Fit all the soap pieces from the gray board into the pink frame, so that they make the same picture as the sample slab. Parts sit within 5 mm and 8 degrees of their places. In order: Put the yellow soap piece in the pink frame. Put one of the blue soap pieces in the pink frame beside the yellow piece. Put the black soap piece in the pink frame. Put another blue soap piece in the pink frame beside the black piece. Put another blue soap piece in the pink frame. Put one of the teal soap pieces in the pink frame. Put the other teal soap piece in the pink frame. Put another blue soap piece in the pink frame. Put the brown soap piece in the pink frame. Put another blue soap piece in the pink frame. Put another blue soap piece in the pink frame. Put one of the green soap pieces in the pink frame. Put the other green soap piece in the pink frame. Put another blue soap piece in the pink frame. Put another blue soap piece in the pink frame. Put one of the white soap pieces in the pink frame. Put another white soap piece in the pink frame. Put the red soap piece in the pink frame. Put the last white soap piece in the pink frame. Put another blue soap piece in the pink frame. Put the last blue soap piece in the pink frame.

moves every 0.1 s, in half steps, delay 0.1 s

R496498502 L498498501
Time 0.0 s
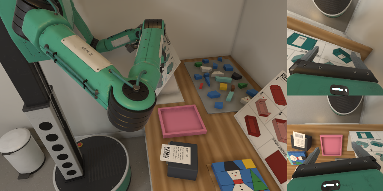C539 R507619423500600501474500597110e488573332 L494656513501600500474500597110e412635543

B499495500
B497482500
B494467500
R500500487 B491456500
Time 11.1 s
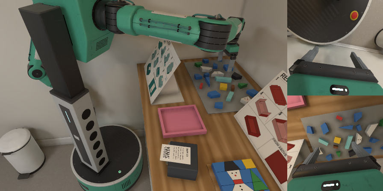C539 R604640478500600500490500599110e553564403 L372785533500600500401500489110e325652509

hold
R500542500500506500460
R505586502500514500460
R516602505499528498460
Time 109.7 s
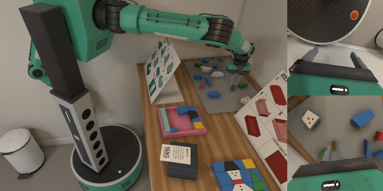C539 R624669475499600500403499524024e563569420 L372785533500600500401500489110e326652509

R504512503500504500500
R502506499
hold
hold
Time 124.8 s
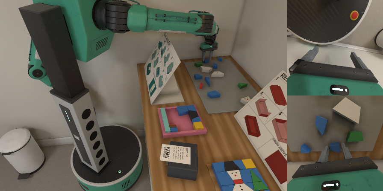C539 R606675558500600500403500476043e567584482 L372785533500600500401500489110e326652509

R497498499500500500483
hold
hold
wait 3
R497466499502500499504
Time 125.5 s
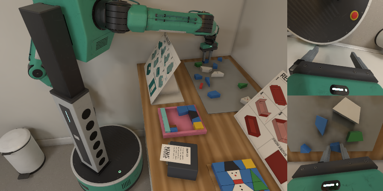C539 R606675558500600500403500476032e567584482 L372785533500600500401500489110e326652509

R499440498
R497446490
R493470479498502501500
R491484457
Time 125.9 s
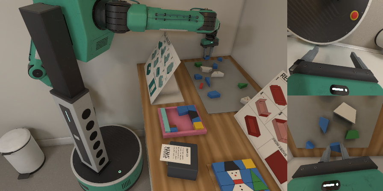C539 R606667557500600501403500476033e568579478 L372785533500600500401500489110e326652509

R488486434500502500500
R483490403
R478494381500504500500
R473498372
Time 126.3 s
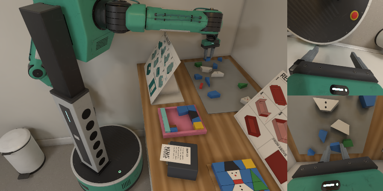C539 R604665540501600500403501478033e570575456 L372785533500600500401500489110e326652509

R471498373499504503500
R468498376
R467498377500504500500
R466498376500504500500
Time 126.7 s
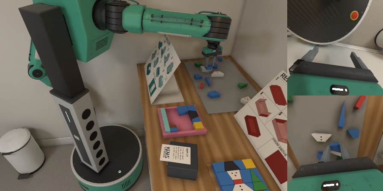C539 R598665513500600500402500480033e566571430 L372785533500600500401500489110e326652509

R463496375
R460498377498504501500
R454498379
R451498381500504500500
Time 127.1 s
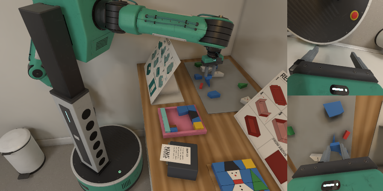C539 R590665486500600500401500483033e556566407 L372785533500600500401500489110e326652509

R447496383e435472408
R444498385500504500500e428476411
R438498388
R432498389499502503500
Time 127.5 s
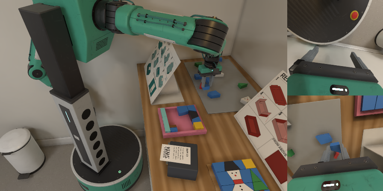C539 R580665464501600500401501486033e545561392 L372785533500600500401500489110e325653509

R427498392499504503500e418464435
R423498398500504500500e410466437
R418498401e407460443
R411498405498502501500e410456455
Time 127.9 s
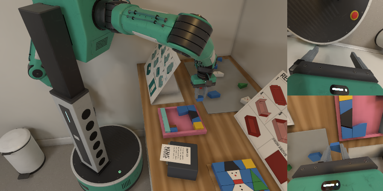C539 R563665437500600500401500488033e521551374 L372785533500600500401500489110e326653509

R408498411498504501500e409452460
R403498415500504500500e406456468
R401498424500504500500e407456474
R411498439e430456487
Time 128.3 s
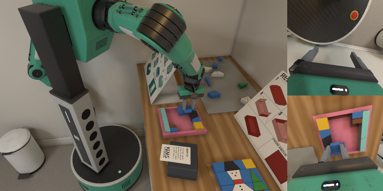C539 R543665418500600500400500490033e501541367 L372785532500600500401500489110e326652509

R428498454e469452505
R452502469e488464507
R470506482
R482510491
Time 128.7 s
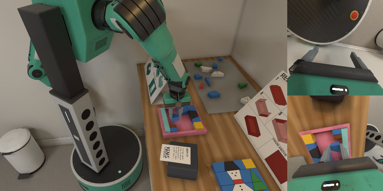C539 R529666409500600500400500491033e495534367 L372785532500600500401500489110e326652509

R489512497500502500500
R496508500
hold
hold
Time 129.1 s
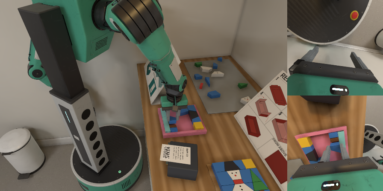C539 R527668407500600500400500492033e495536367 L372785532500600500401500489110e326652509

hold
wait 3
R502498504
hold
R500500504
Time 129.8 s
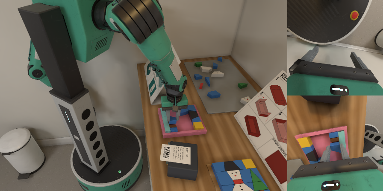C539 R527668408500600500400500492033e495536367 L372785532500600500401500489110e326652509

hold
hold
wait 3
R498500501
R496502502
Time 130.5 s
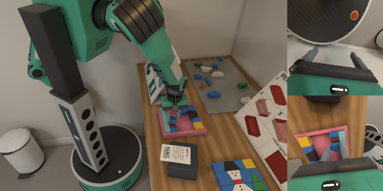C539 R528669408500600500400500492033e495537367 L372785532500600500401500489110e326652509

R496506502
R498510501
R498516501
R498520501
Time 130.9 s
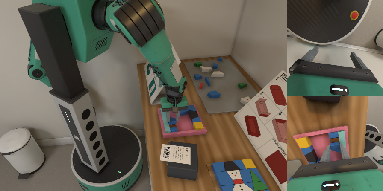C539 R527671408500600500400500492033e496538366 L372785532500600500401500489110e326652509

R498520501
R497516499
R497508499
R497502499
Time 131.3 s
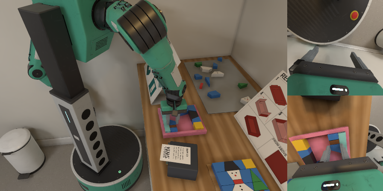C539 R527675408500600500400500492033e497542366 L372785532500600500401500489110e326652509

hold
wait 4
R498500501500500500510
R498500501500500500505
R499498503
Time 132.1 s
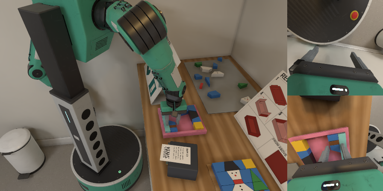C539 R527675407500600500400500492043e497543366 L372785532500600500401500489110e326652509

hold
hold
hold
hold
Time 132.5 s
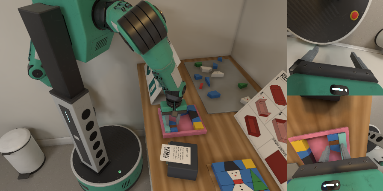C539 R527675407500600500400500492038e497543366 L372785532500600500401500489110e326652509

R498486501500500500489
R501474502500498500500
R506470506500494500500
R514474513500490500500
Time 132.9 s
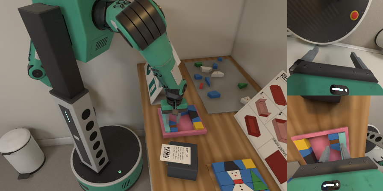C539 R527672407500600500400500491038e496540366 L372785532500600500401500489110e326652509

R531484524500476500500
R552494538500460500500
R575500556500442500500
R587500570498428501500
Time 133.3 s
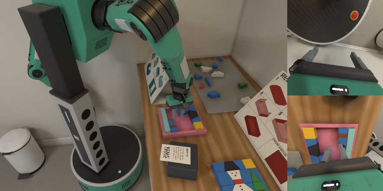C539 R538669415500600501407500462027e510538371 L372785532500600500401500489110e326652509

R588498580498422501500
R584498587500418500500
R579498589502416499500
R575498591502414499500e566540540
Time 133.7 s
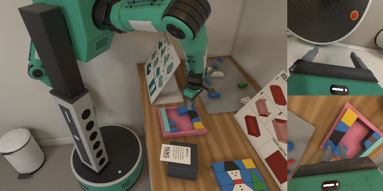C539 R555669431499600500439499421027e525541379 L372785532500600500401500489110e326652509

R573498595502412499500e562548540
R568498598500408500500e562550544
R564498600500406500500
R561498601500404500500
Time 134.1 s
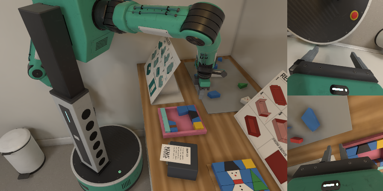C539 R571669452499600500503500400027e539550388 L372785532500600500401500489110e326652509

R557498603502402499500
R555498604502400499500
R553498603500398500500
R550498603500398500500
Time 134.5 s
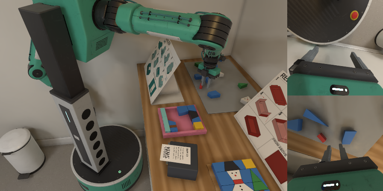C539 R585669477499600500576500435027e555564405 L372785533500600500401500489110e326652509

R543496590502408499500
R531496572502426499500
R521502548502450499500
R511508528500468500500
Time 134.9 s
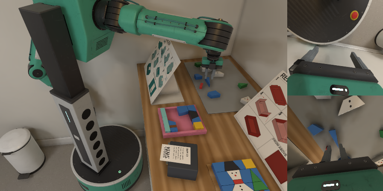C539 R593669493499600500599501485027e561572417 L372785533500600499401500489110e326652509

R506510515500482500500
R501510506502492499500
R498506501
hold
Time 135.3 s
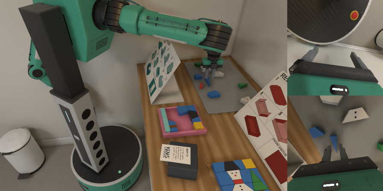C539 R594672495499600500600501494027e562574419 L372785533500600500401500489110e326652509

R497498499
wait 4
R496496497
hold
hold
